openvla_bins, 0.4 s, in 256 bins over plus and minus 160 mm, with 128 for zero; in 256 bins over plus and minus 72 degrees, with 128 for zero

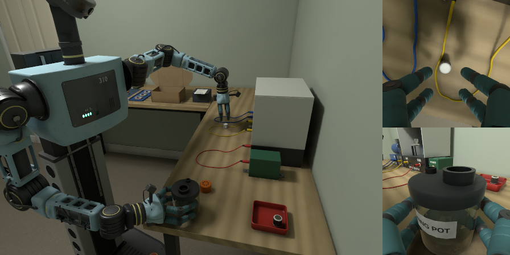R -20 231 745, 88 -10 46, 46 35 -81, 75, tips 19 -45 131, 19 47 131, -19 47 131, -19 -45 132. L 176 -63 1270, 12 88 45, -1 46 -89, 40, tips 18 28 131, 19 -28 131, -19 -28 131, -19 28 131. Base. Camera 1364, -4 -91 -42

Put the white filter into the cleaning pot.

128 128 128 128 128 128 139 128 129 127 128 128 128 128 128 128 128 128 128 128 130 133 126 126 131 91 128 128 128 128 128 128 128 128 128 128 128 128 128 128 128
